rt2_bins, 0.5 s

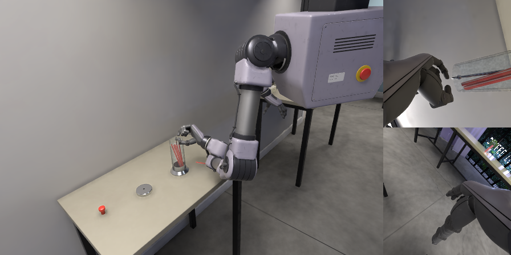R 587 -185 134, 6 1 -100, -56 -82 -4, 96, tips 15 -12 123, 26 105 124, 5 106 125, -16 106 122, -40 102 103. L 362 457 212, 18 98 -2, -89 15 -44, 6, tips 15 -31 108, 22 -62 109, 5 -43 74, -11 -40 66, -27 -38 60. Base. Camera -656 560 763, 88 -16 -45, -21 -97 -8

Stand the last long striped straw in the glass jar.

0 128 128 128 128 128 128 0 128 128 128 128 128 128 128 128 128 128 128 128 128 128 128 133 104 133 84 152 130 238 128 128 128 128 128 128 128 128 128 128 128 128 128 128 128 128 128 128
